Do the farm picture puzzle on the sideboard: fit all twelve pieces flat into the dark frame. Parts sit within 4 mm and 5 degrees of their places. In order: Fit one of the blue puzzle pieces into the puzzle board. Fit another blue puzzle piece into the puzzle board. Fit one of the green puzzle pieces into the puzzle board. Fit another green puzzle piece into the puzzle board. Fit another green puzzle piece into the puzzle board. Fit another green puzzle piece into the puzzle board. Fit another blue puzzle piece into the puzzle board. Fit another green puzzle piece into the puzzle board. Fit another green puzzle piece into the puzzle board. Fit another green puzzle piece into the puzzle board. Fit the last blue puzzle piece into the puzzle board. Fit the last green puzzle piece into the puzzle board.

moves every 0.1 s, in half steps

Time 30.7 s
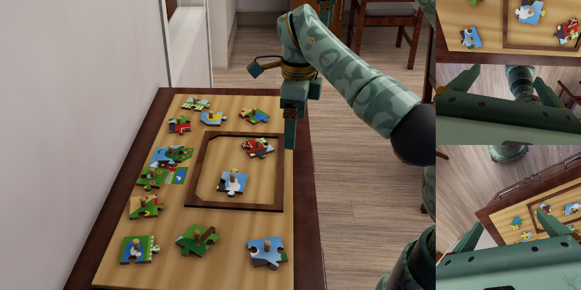C535 R565609535500600501470501405110e621574576 L533630445500600499531501595110e571593387

hold
B501501501
B503502503
R501500498 L500500500 B507504505
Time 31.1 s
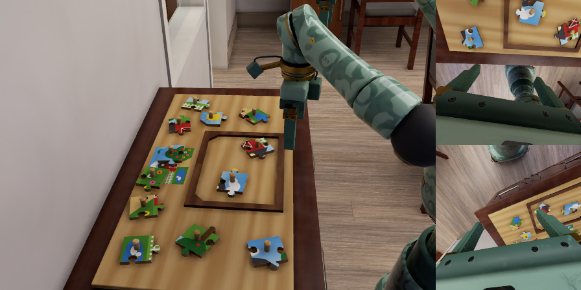C535 R564609534500600501470501405110e621574575 L533629444500600499530501595110e571593386

B511506507
L498500499 B514507510
B517509512
R500498500 B520511514
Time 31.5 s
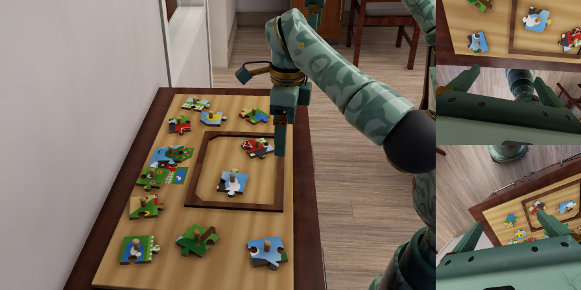C535 R555609530500600501473500404110e612574573 L527629439500600499527501596110e568593382

B522512516
B523513517
B524514518
B524514518
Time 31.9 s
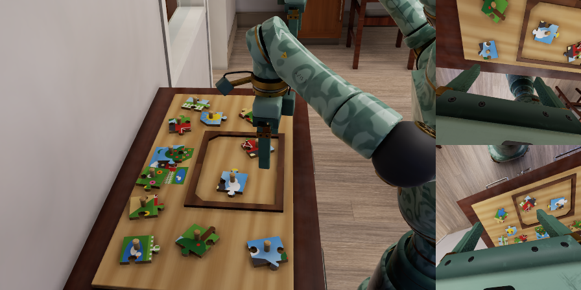C535 R541609521500600501478501402110e596574567 L517629429500600499522501597110e561593375

B524513518
B524513518
B523513517
B522512515
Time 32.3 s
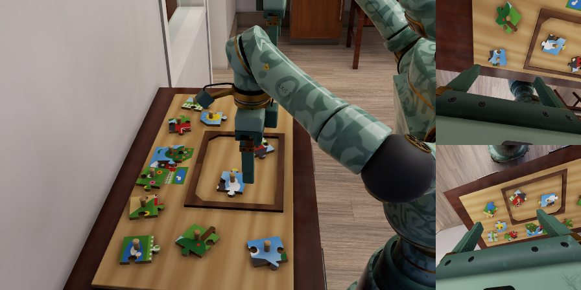C535 R528609512500600501483501401110e580574561 L509630419500600499517501598110e556593367

B519511514
B517509512
B514508510
B511506508
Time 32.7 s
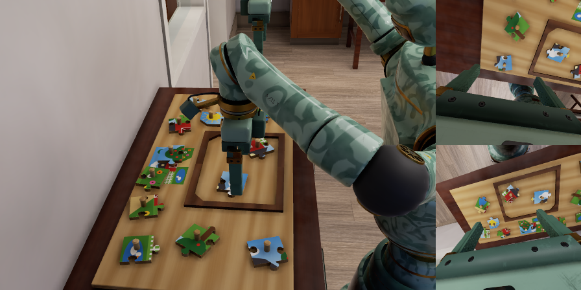C535 R519609506500600501486501401110e569574556 L503630412500600499514501599110e551593362

B507504506
hold
hold
hold
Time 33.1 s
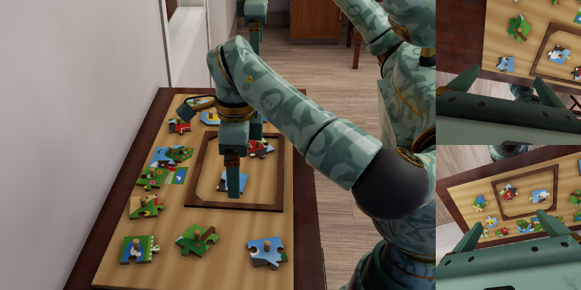C535 R517609505500600501487501401110e566574555 L503629411500600499513501599110e551593360

hold
hold
R495516489500502500460
R491536479500504500460
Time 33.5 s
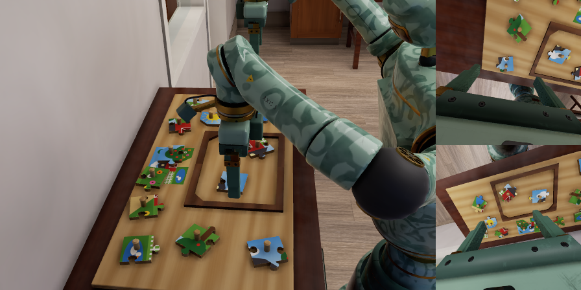C535 R517611503500600501486501401081e565574555 L503629411500600499513501599110e551593360

R484562461500508500460
R476584448500510500468
R472598440500512500500
R470602439500512500500
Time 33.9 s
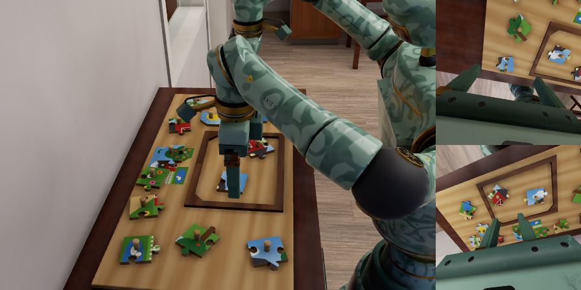C535 R512629492500600501479501402038e556582550 L503630411500600499513501599110e551593360

R472602437499512502500
R470602436499512502500
R470604436499514502500
R470604436499514502500
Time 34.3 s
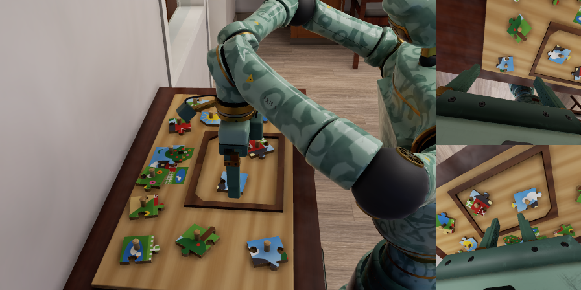C535 R505651479500600501470501405038e547594541 L503630411500600499513501599110e551593360

R470600439499512502500
R474592444499510502500
R480572456499508502500
R485550469499506502500
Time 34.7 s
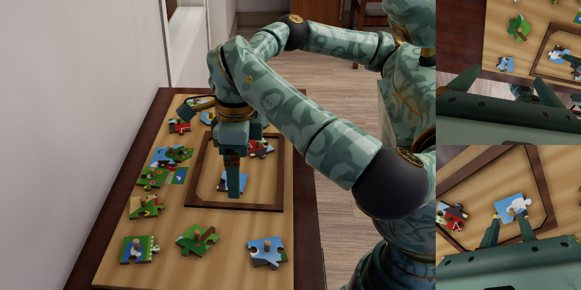C535 R501669468501600500463500407038e541607529 L502630411500600499513501599110e551593360

R492524484
R498508496
hold
hold
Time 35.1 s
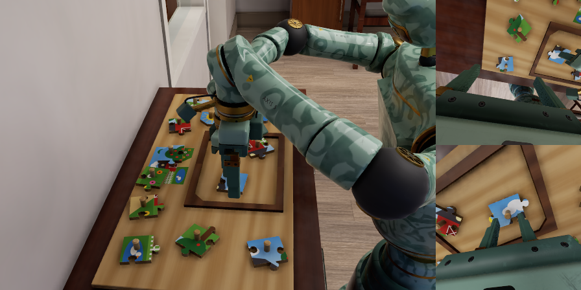C535 R500671467500600500463500407038e541609527 L503630411500600499513501599110e551593360

hold
hold
hold
R502496501
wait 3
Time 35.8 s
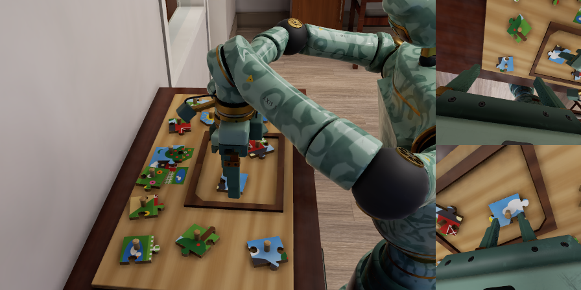C535 R500670467500600500463500407038e541609527 L503630411500600499513501599110e551593360

R504514498
R504530498
R504536498
R503530500
